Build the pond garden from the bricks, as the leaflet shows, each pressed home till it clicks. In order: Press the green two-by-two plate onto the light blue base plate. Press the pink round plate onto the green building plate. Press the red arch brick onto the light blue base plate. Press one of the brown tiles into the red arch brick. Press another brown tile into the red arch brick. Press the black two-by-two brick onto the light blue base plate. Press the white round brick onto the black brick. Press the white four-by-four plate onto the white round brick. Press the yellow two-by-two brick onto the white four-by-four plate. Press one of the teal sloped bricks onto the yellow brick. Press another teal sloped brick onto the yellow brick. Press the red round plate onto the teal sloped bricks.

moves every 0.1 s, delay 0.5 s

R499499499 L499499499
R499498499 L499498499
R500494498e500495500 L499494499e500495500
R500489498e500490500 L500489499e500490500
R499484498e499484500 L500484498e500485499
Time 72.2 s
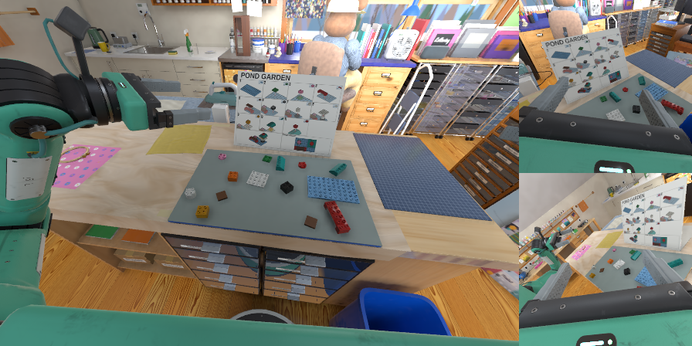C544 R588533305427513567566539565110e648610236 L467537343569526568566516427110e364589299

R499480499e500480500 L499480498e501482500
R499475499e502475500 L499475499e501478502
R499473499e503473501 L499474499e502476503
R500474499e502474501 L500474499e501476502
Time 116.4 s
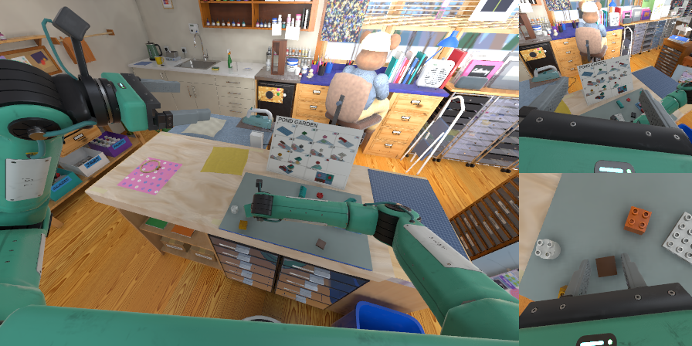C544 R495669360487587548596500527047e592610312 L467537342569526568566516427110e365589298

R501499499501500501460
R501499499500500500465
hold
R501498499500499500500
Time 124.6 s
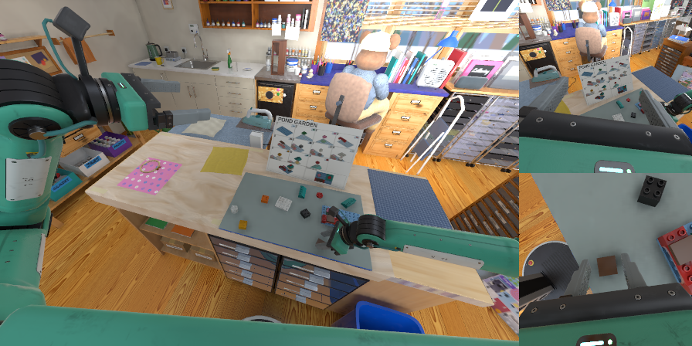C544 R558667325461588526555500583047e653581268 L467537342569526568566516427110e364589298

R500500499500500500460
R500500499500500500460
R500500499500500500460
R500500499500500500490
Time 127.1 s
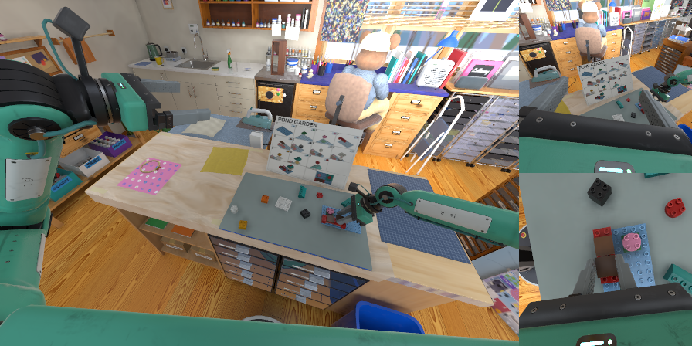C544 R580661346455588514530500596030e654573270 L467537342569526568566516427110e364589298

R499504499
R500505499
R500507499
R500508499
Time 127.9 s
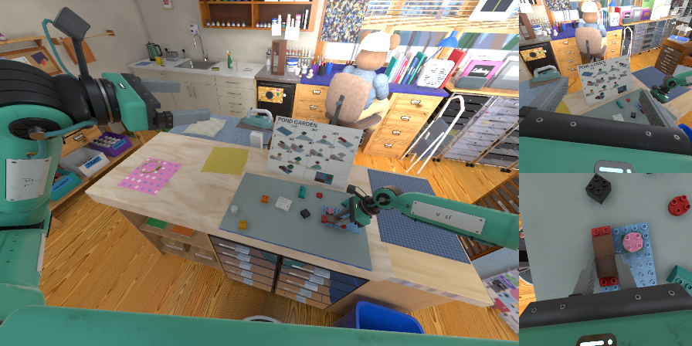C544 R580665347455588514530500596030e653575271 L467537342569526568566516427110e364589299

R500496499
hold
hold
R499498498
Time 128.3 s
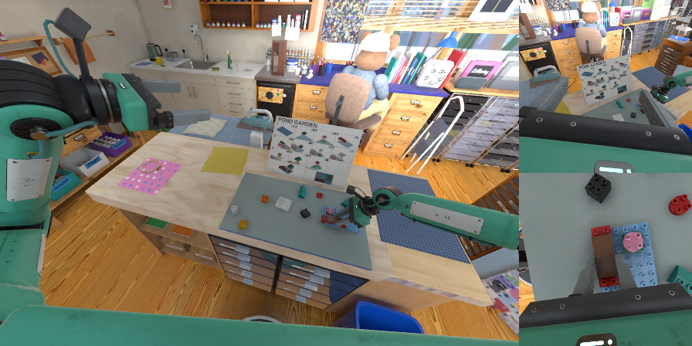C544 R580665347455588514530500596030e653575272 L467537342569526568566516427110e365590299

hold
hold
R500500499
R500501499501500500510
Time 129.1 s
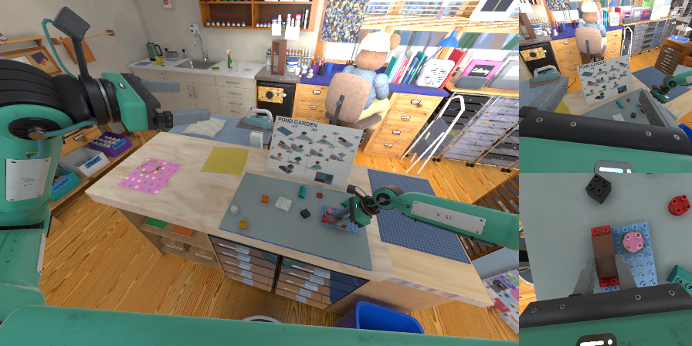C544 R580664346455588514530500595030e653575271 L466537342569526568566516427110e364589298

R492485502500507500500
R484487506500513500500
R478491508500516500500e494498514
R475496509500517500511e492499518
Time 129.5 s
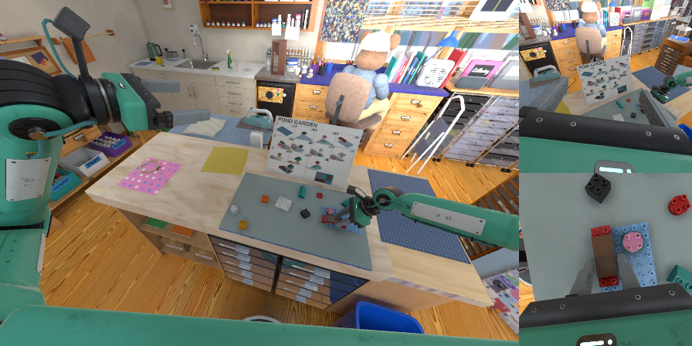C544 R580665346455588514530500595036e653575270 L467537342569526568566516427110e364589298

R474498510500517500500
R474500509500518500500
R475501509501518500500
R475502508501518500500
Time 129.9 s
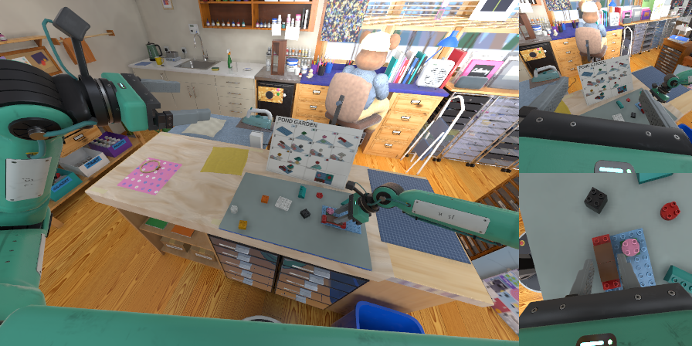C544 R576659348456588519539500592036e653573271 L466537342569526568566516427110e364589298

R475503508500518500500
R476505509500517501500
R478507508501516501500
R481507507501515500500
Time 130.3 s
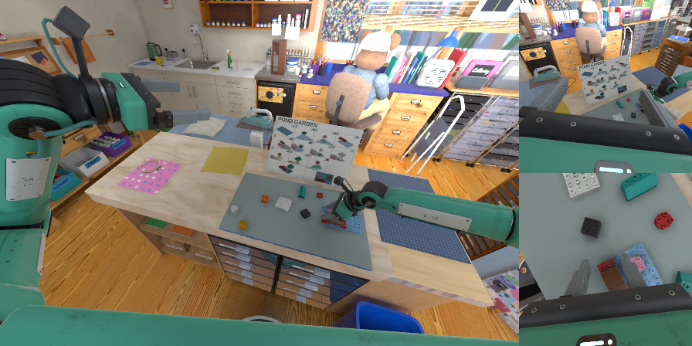C544 R566658352462588529561500579047e650574278 L467537342569526568566516427110e364589298

R488507504501512500500
R494506501500507500500
R498503499500503500500
hold
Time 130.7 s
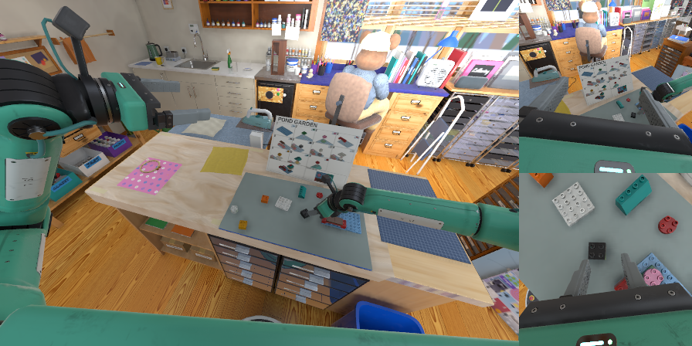C544 R555660356470588537579500561047e644580286 L467537342569526568566516427110e364589298

hold
hold
R500505499
R500510499500499500500e497501503
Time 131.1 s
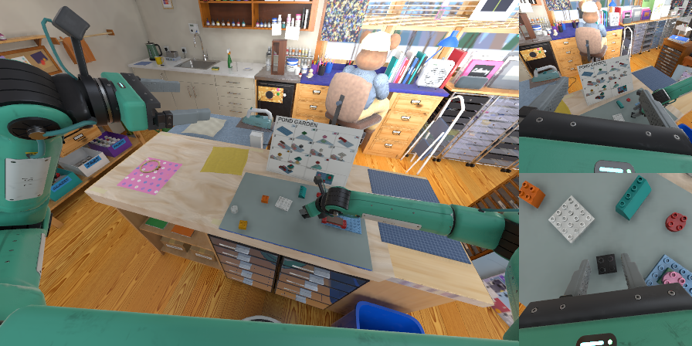C544 R549664358477588542588500547047e639587290 L467537342569526568566516427110e365589298

R500512499
R500510499
R501508499
R500505499
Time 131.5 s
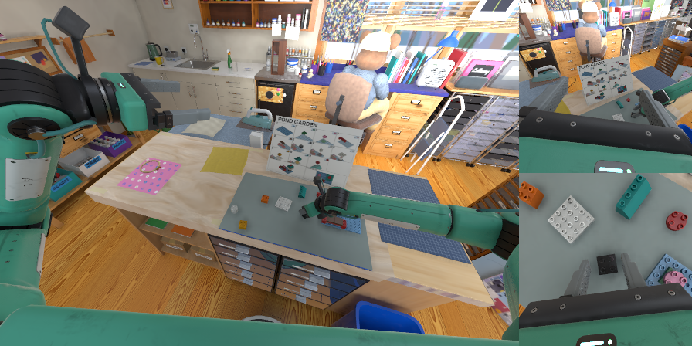C544 R549664359478588543589500546047e638587291 L467537342569526568566516427110e364589298

hold
hold
hold
R501499499500500500460
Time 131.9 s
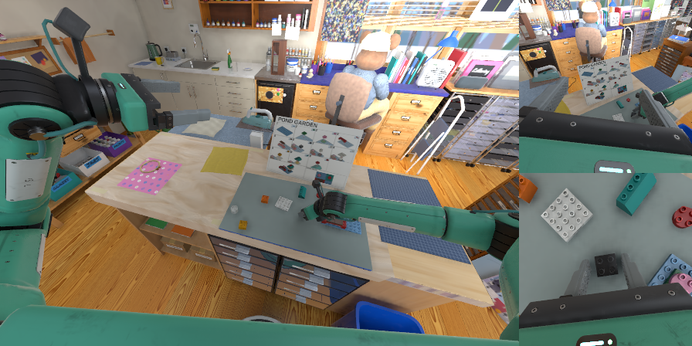C544 R549669358477588542588500547047e637588291 L467537342569526568566516427110e364589298

R501499499500500500460
R500499499500500500460
R500499499500500500469
hold
hold
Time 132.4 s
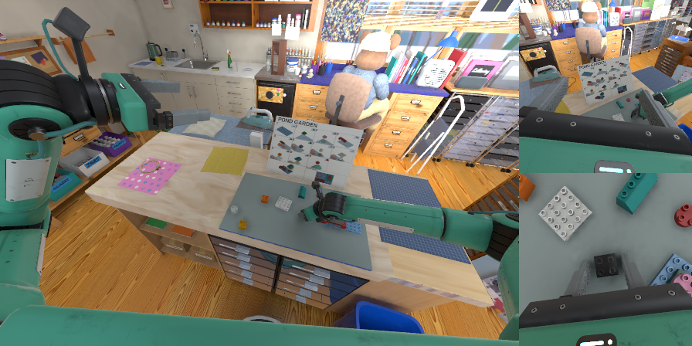C544 R549670358477588542588500547047e637589291 L467537342569526568566516427110e364589298

R500495499
R500488499
R506481498500503500500
R517476497500510500500
R528476496501515500500
R537481496501517500500e517488482
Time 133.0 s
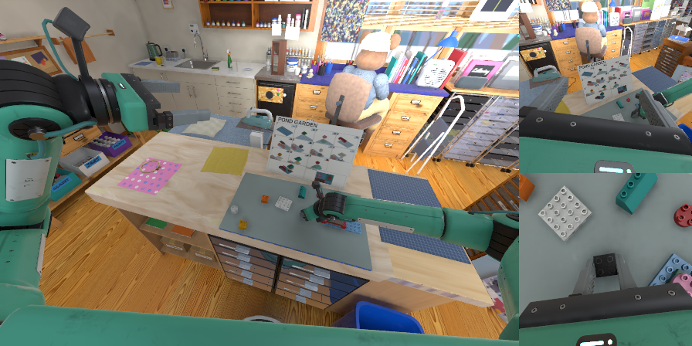C544 R549670358477588542588500547030e637589291 L467537342569526568566516427110e364589298

R542487495500517500500
R544492495500517500500
R545496495500518500500
R545497495500518500500
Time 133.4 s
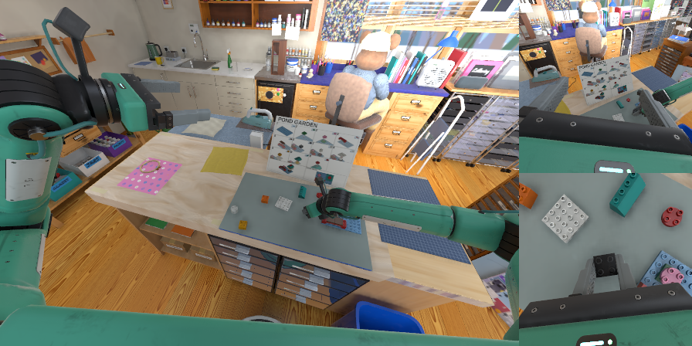C544 R553663358480588544591500541030e640586289 L467537342569526568566516427110e364589298

R544500494500517500500e511493481
R544504494500517499500e509495483
R541508494500517499500e507497486
R536513495500516500500
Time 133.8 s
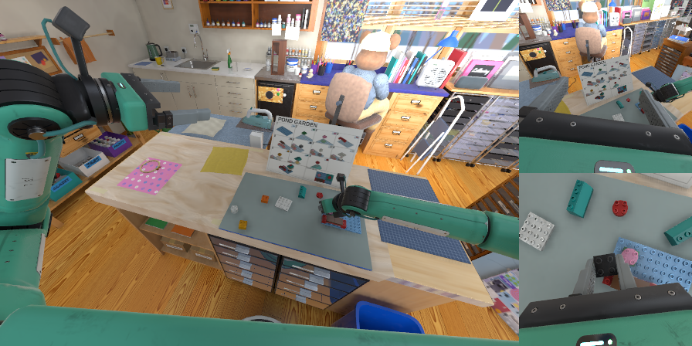C544 R569657357491587548599500517030e647582280 L467537342569526568566516427110e364589298

R527514496500513500500
R515514497500509500500
R506509499500505499500
R500503499
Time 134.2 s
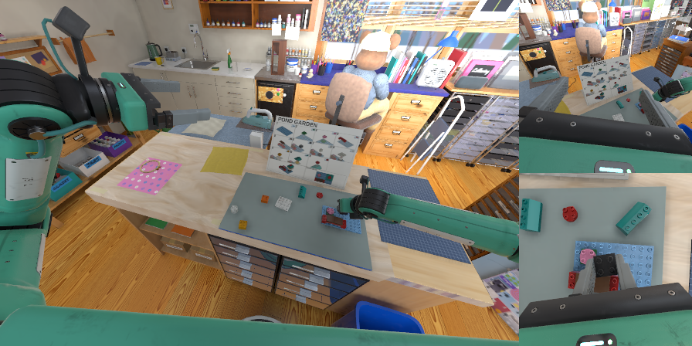C544 R589658355504588548600500491030e653580270 L467537342569526568566516427110e364589298

hold
hold
hold
R499503499
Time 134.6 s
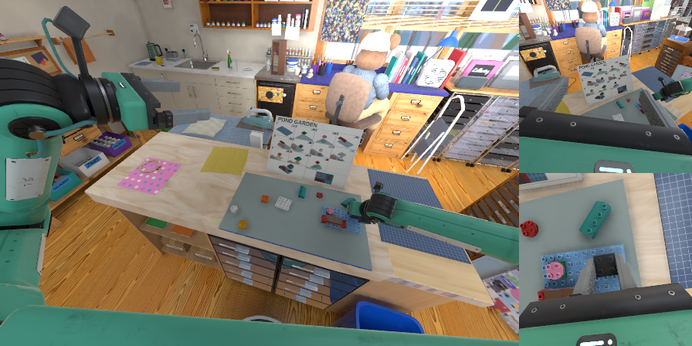C544 R600664354513588546596500472030e654580267 L466537342569526568566516427110e364589298

R499506499
R499506499
R500505499
R500505499
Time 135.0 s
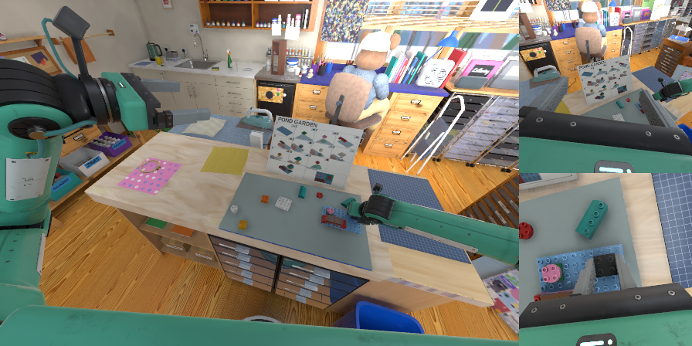C544 R601665354514588546596500471030e654581267 L467537342569526568566516427110e364589298

R500505499
R499506499
R499508499
hold
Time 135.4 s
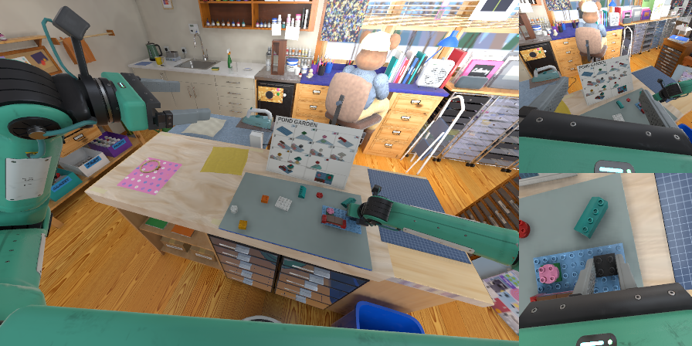C544 R600667354514588546596500471030e653582268 L467537342569526568566516427110e364589298

R500505499
R500501499
R500496499
hold
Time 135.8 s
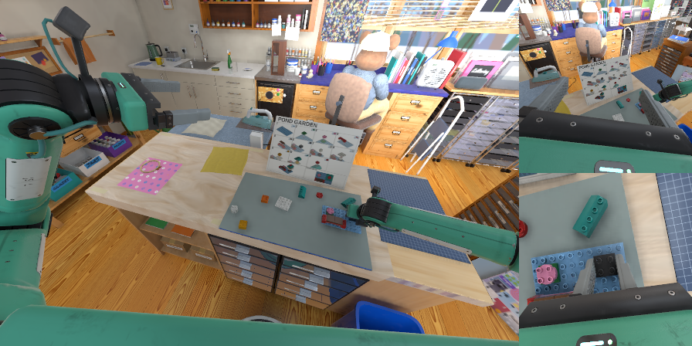C544 R601669354515587546596500471030e653583268 L467537342569526568566516427110e364589299

R500496498
hold
R499498498
hold
hold
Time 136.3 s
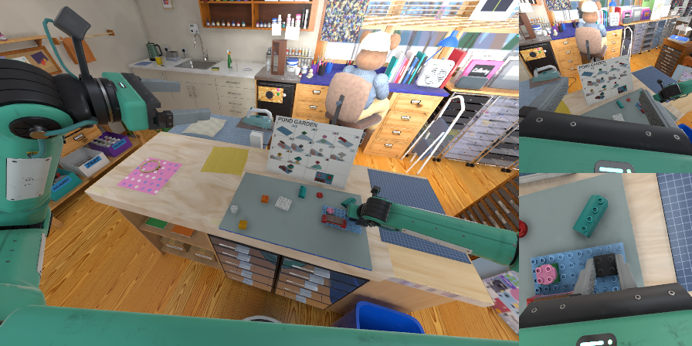C544 R601668354514588546596499471030e653583268 L467537342569526568566516427110e364589298

R500500500
R500501499501500501510
R499500499501500501506
R500499498500500500500
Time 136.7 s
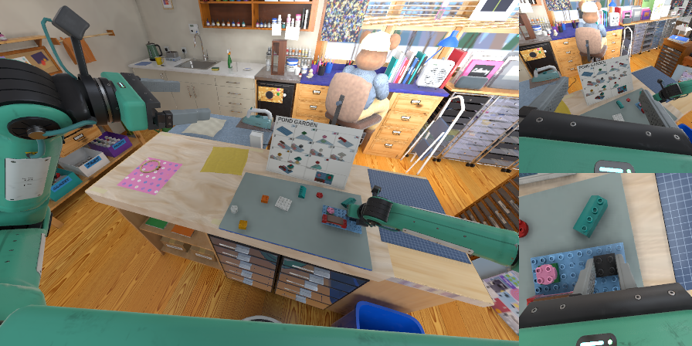C544 R600668354514588546596499471030e653583268 L467537342569526568566516427110e364589299

hold
R500498499
R499492499
R497484499
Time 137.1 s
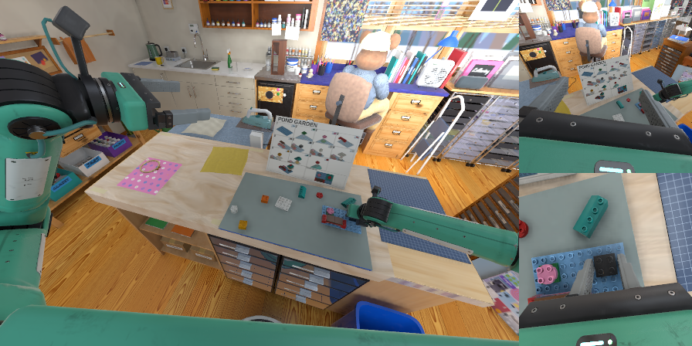C544 R601668354514588546596500471041e653583267 L467537342569526568566516427110e364589298

R488477500500499500500e500492505
R477474501500497500500e496494512
R462481503500496500500e490502522
R452490504500495500500
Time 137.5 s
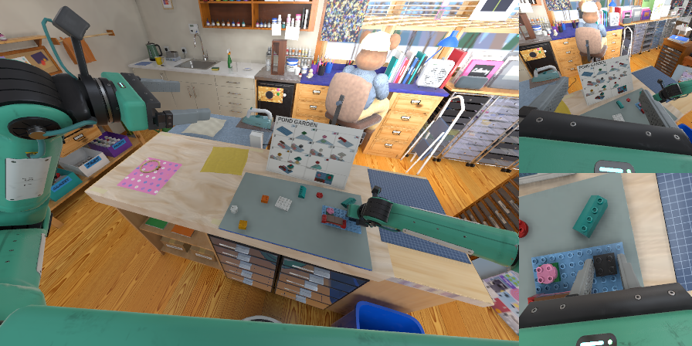C544 R601668354514588546596500471036e653583267 L467537342569526568566516427110e364589298

R448495504501495499500
R446496504501495499511
R447497503500495500500e474514534
R448497503500495500500e473511534
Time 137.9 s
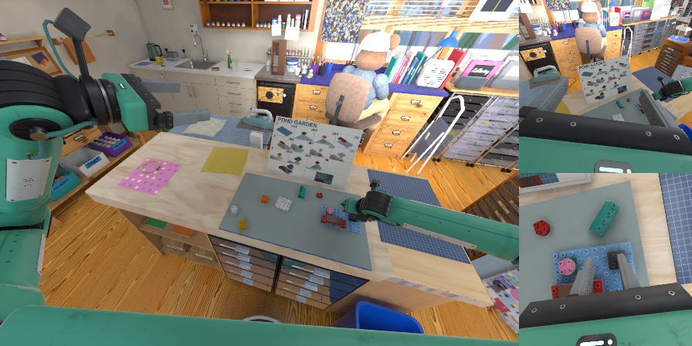C544 R594659354513588547596500473036e653580269 L467537342569526568566516427110e364589298

R447498503501494500500e470512533
R447499503501494500500e468512532
R448499503500495500500e466511531
R447499504500495500500e463511530
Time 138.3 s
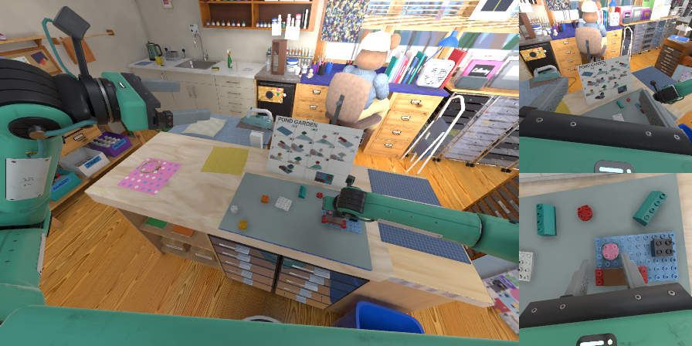C544 R571656356510587548598500481047e645586282 L467537342569526568566516427110e364589298

R447499504501495500500e462511528
R449500503501495500500e462510525
R449500503501494500500e460509523
R448500503500494500500e458508522
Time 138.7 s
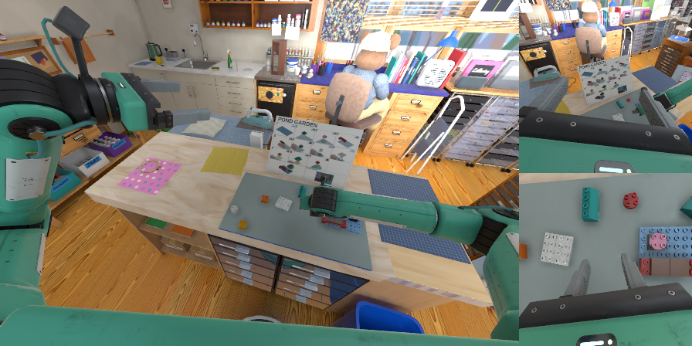C544 R549656358506587549599500489047e633591295 L467537342569526568566516427110e364589298

R448502502500495501500e457507520
R448502503501495501500
R449502503501494500500
R449503503501494500500
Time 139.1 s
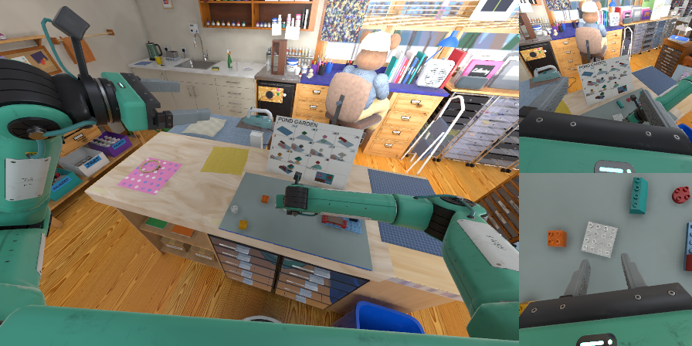C544 R527656360502587550600500496047e617595307 L467537342569526568566516427110e365589298

R448504503501495501500
R449505503500495501500
R453506502500495500500
R459508502501495500500e461502504
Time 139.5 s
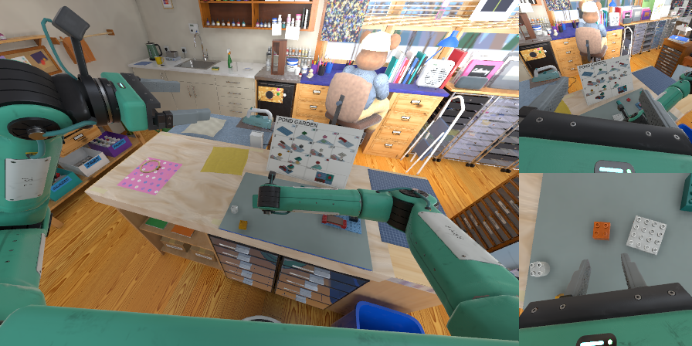C544 R504657361498586551600500504047e598598316 L467537342569526568566516427110e365589298

R472509501
R485507500501498501500
R495504499
hold
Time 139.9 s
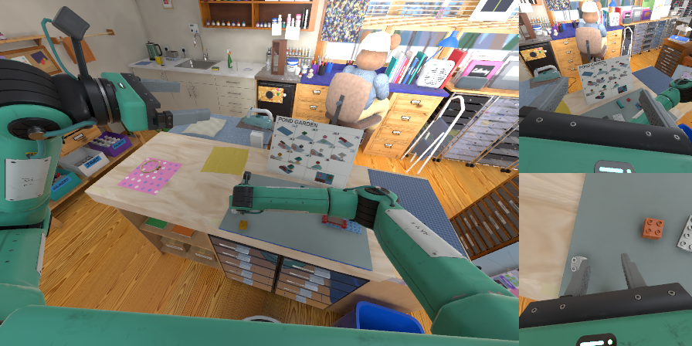C544 R482660363494586550599500512047e579601320 L467537342569526568566516427110e365589298

R501499499
hold
hold
hold
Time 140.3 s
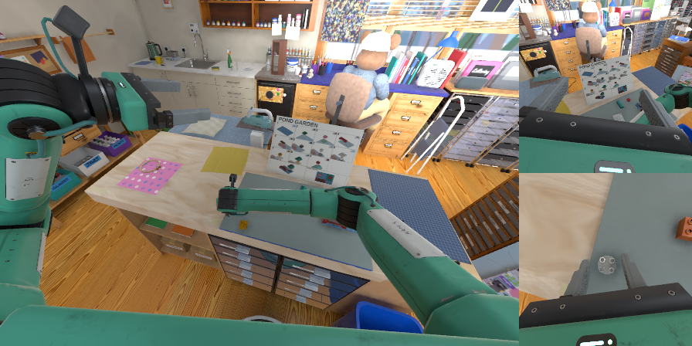C544 R471664364492586551599500516047e567602321 L467537342569526568566516427110e365589298

R502499499
hold
R502499499
hold
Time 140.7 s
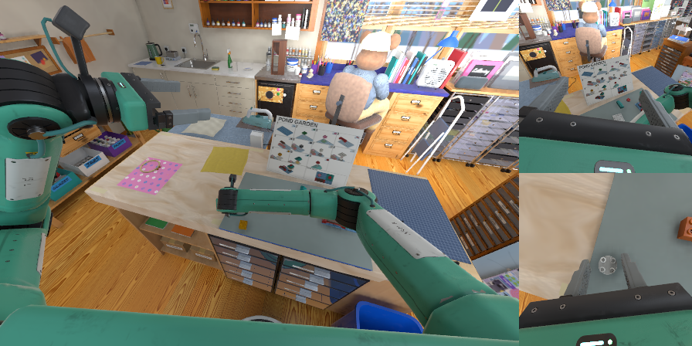C544 R471664364492586551599500516047e566603321 L467537342569526568566516427110e365589298

hold
R501503500500499500500
R501508500500498500500
R501511500
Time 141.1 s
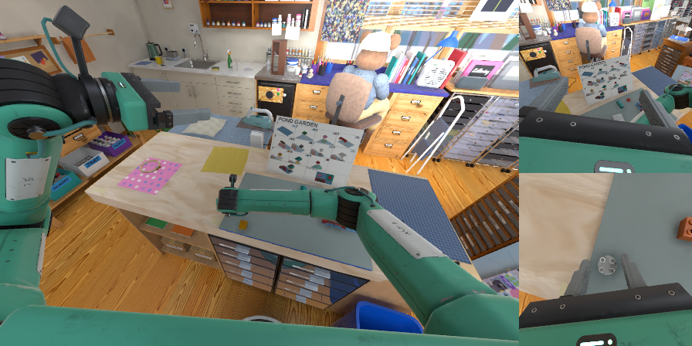C544 R471664364491586551599500516047e567603321 L467537342569526568566516427110e365589298

R501510499
R501507498
R501504498
R501502499
hold
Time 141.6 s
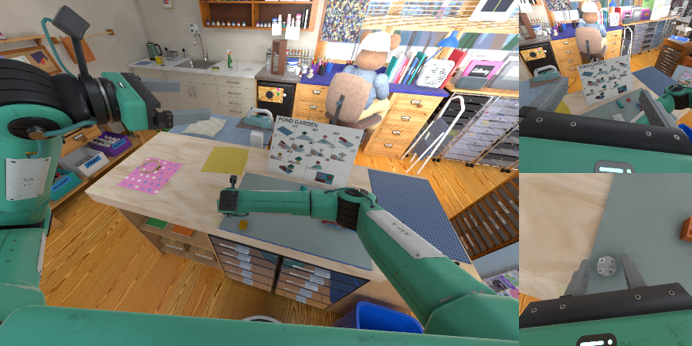C544 R471666364491586551598500518047e567603320 L467537342569526568566516427110e365589298

hold
R501498499500500500460
R501498499500500500460
R501499499500500500460
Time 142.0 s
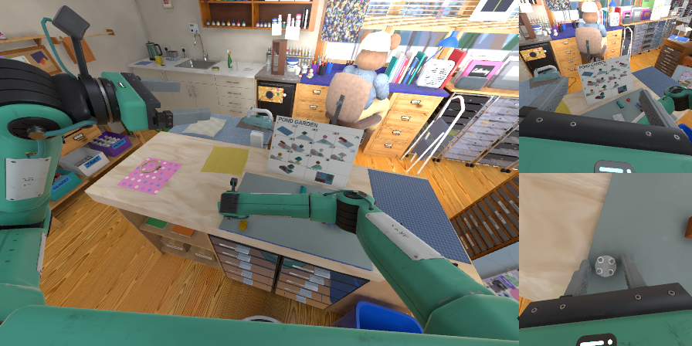C544 R471669364491586551598500518047e566605320 L467537342569526568566516427110e365589298

R501499499500500500490
R501498499500500500490
R503492498500500500490
R509485498500501500500
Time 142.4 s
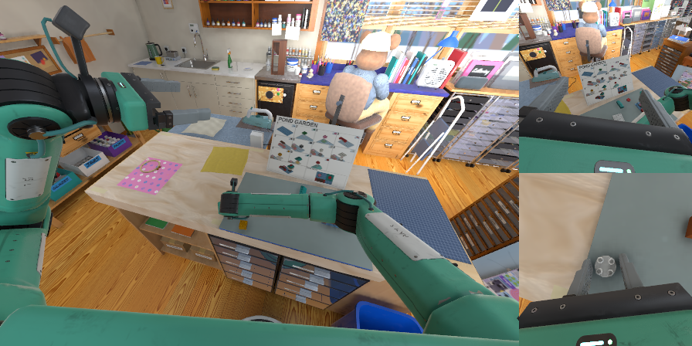C544 R471669364491586551598500518032e566605320 L467537342569526568566516427110e365589298

R525482497
R541483496500502500500
R551486495500503501500
R554489495500503500500e548490494
R555491495500502500500e548488492
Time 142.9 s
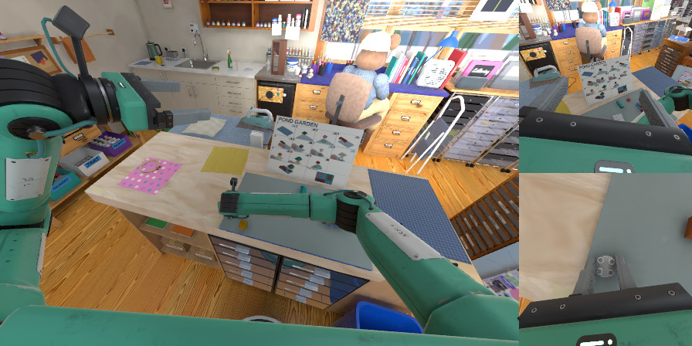C544 R471668364491586550598500518030e567605320 L467537342569526568566516427110e365589298

R555492495500502500500
R555494494500503500500
R555494495500503499500
R555495495500503499500e545488480
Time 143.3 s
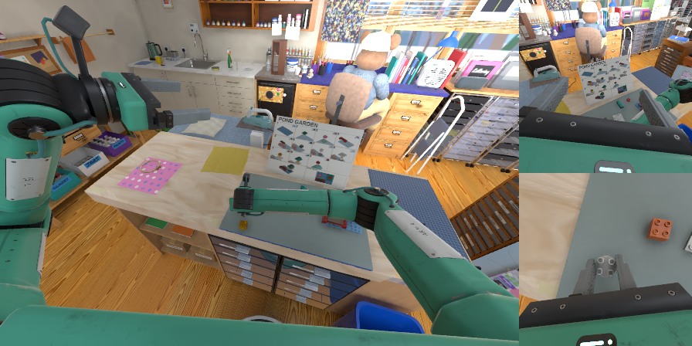C544 R486662363492586551599500515030e582602319 L467537342569526568566516427110e365589298

R556495495500503500500e545486477
R556496494500503500500e544487474
R555497494500502500500e541488472
R555497494500502500500e539486470
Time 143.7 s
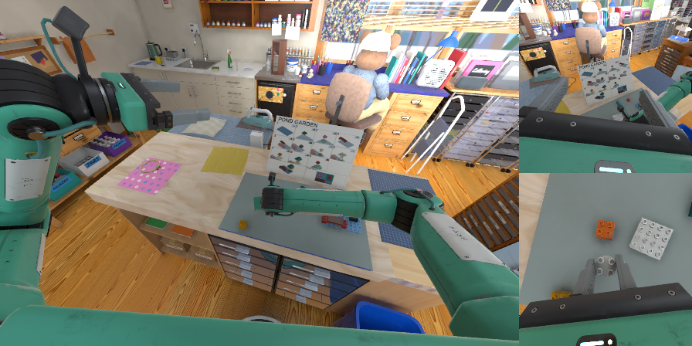C544 R509658361493586551599501512030e603598314 L467537342569526568566516427110e365589298

R555497495500503500500
R555498495500503500500
R555499494500503500500
R556498495500503500500e529484465
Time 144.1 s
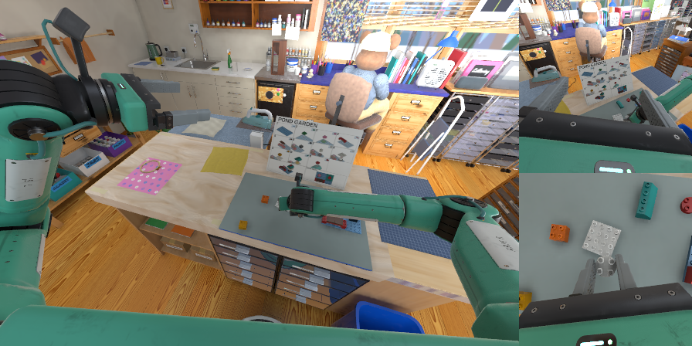C544 R533657359496586552600500508030e623593304 L467537342569526568566516427110e364589298

R556499495500502500500e526481466
R554500494500502500500
R554502494500503500500
R551503494500503500500
